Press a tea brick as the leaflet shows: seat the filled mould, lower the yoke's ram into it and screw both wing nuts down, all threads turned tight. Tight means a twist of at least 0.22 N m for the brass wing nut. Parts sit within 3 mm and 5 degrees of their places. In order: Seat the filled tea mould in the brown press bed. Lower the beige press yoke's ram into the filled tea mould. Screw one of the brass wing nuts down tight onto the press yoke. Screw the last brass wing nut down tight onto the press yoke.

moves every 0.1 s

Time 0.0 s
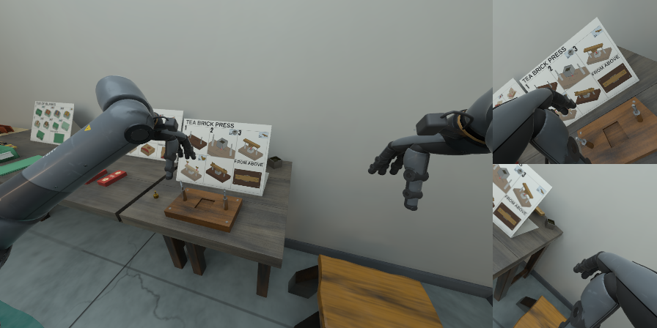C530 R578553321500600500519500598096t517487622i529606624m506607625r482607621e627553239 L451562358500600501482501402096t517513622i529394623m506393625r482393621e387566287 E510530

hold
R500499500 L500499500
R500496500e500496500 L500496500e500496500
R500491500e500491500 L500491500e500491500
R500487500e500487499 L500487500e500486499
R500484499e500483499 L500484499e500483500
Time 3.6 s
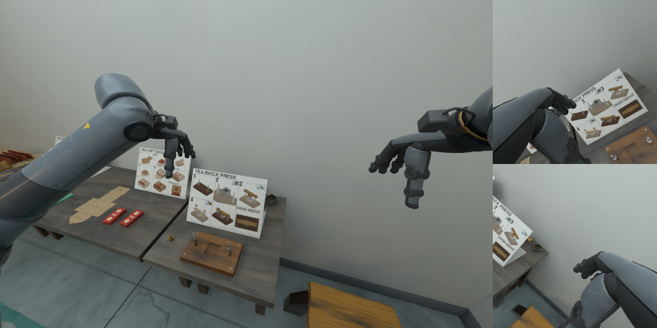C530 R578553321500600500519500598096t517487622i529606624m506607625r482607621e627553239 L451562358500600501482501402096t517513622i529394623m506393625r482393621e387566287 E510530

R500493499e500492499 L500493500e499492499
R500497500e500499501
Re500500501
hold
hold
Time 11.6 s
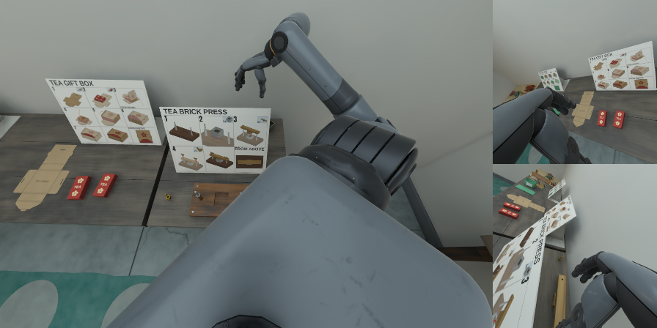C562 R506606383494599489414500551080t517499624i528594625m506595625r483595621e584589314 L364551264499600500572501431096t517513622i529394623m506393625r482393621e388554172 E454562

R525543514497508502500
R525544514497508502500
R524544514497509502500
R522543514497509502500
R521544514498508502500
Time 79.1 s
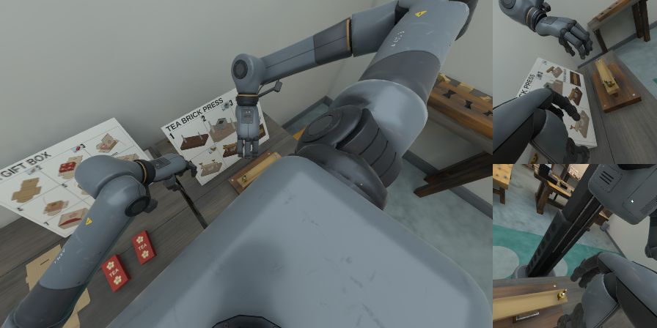C562 R504617331500600500495500400058t517509623i527584625m506584624r484584621e576533335 L450623301500600500445500417026t516483623i526424625m506456575r487460567e402599202 E454562

R501500500 B507497417
B507496417
B507496417
B507496420
B507496422
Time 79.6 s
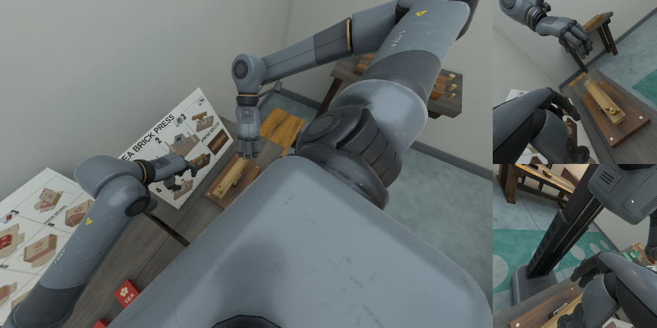C562 R504617330500600500495500400058t517509623i527584625m506584624r484584621e576533335 L450623301500600499445500417026t516483623i526424625m506456575r487460567e402599202 E454562

B507496424
B506496426
B506496429
B507496431
B507496435
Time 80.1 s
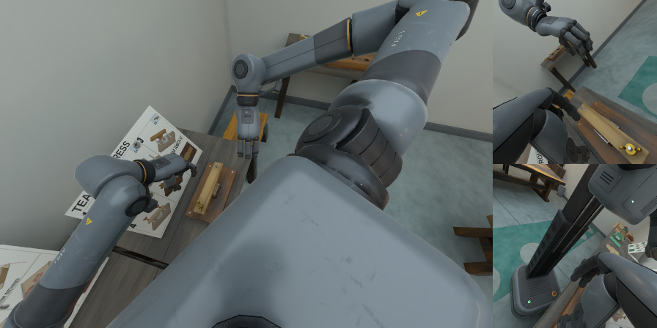C562 R504617331500600500495500400058t517509623i527584625m506584624r484584621e576533335 L450623301500600500445500417026t516483623i526424625m506456575r487460567e402599202 E454562

B506496441
B505496446
R499499499 B505496449
B505496453
B505496458
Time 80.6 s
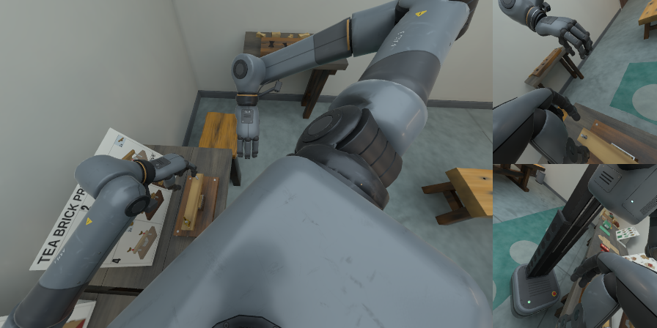C562 R504617330500600500495500400058t517509623i527584625m506584624r484584621e576533335 L450623301500600500445500417026t516483623i526424625m506456575r487460567e402599202 E454562

B504496464
L499500500 B504496470
B503496475
B502496481
B501496487
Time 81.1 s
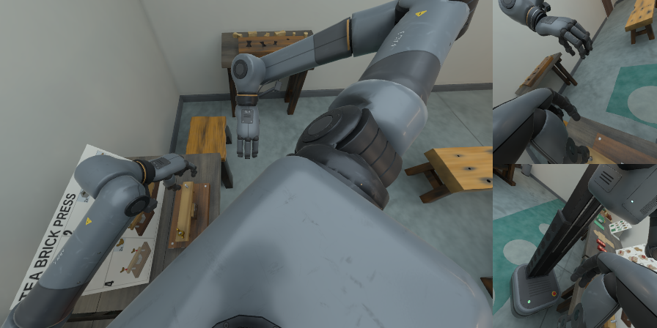C562 R504617330500600500495500400058t517509623i527584625m506584624r484584621e576533335 L450623301500600500445500417026t516483623i526424625m506456575r487460567e402599202 E454562

R499500500 L499500499 B501496492
hold
hold
hold
hold
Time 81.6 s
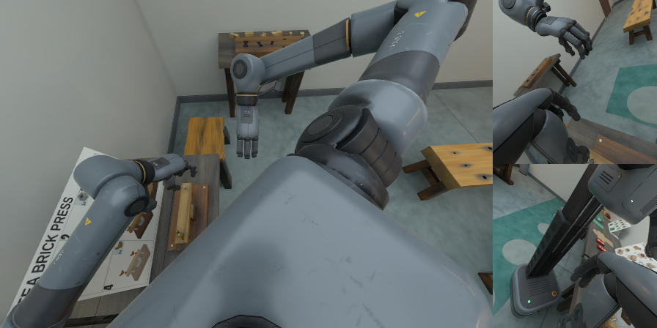C562 R503617331500600500495500400058t517509623i527584625m506584624r484584621e576533335 L450623301500600500445500417026t516483623i526424625m506456575r487460567e402599202 E454562

hold
B500500500 E507499
E525496
E553493
E583489
E612485
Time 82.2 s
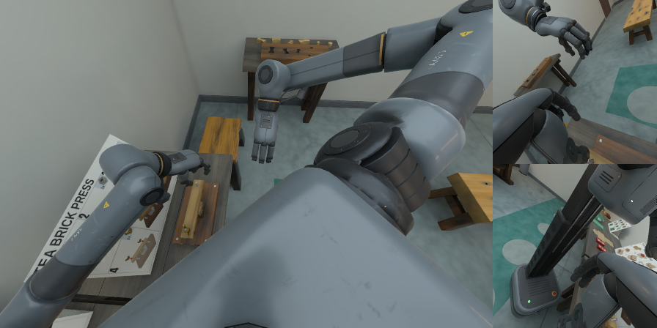C561 R522618328500600500476500403058t517509623i527584625m506584624r484584621e593534318 L463624308500600500430500428026t516483623i526424625m506456575r487460567e398599220 E465560

E635482
E651480
E658479
E655480
E644481
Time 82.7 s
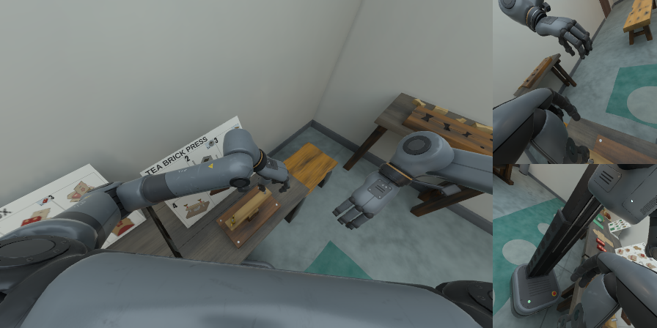C555 R583620282500600500414500450058t517509623i527584625m506584624r484584621e626536224 L528626310500600500400500500026t516483623i526424625m506456575r487460567e419601296 E510554

E625484
E599487
E567491
hold
hold
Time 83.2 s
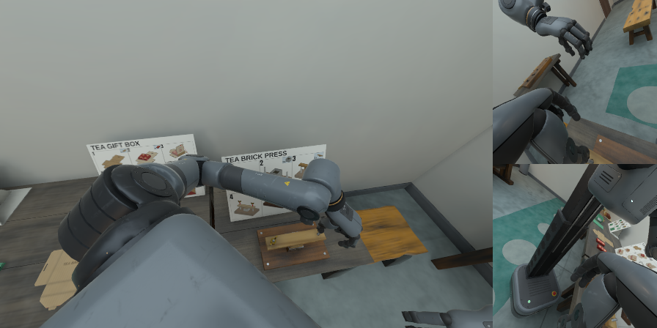C551 R597621233500600500400500498058t517509623i527584625m506584624r484584621e606537162 L563627285500600500413500549026t516483623i526424625m506456575r487460567e461602326 E540551

hold
hold
hold
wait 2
Le500493506
Le501479518
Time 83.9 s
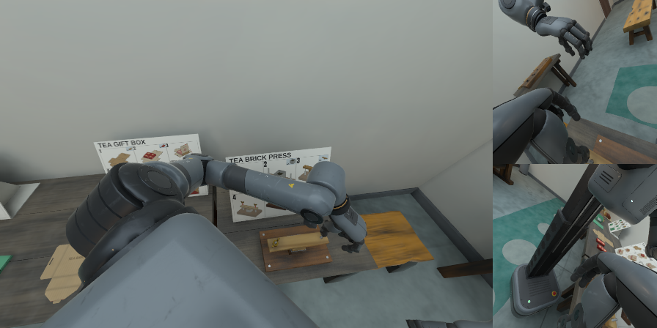C551 R597621232500600500400500500058t517509623i527584625m506584624r484584621e605537160 L564627284500600500414500551026t516483623i526424625m506456575r487460567e463601328 E541550

Le502468525
L500500500e503464524
Le504463521
Le505462519
Le506462517
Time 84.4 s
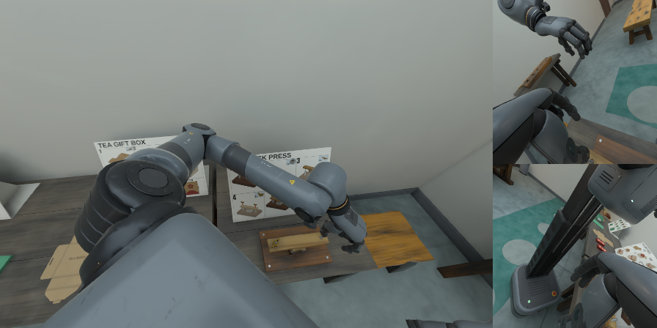C551 R597621232500600500400500500058t517509623i527584625m506584624r484584621e605537160 L564627284500600500414500551026t516483623i526424625m506456575r487460567e465582340 E541550

Le507463514
Le506469510
hold
L499500500
hold
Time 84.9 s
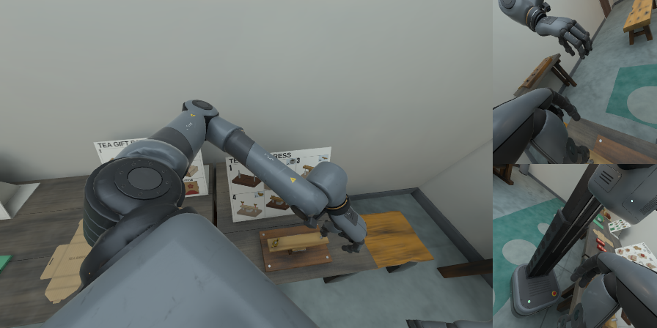C551 R597621232500600500400500500058t517509623i527584625m506584624r484584621e605537160 L564627284500600500414500551026t516483623i526424625m506456575r487460567e468570344 E541550

hold
hold
L502497507
L503493517
L503488529500498500500
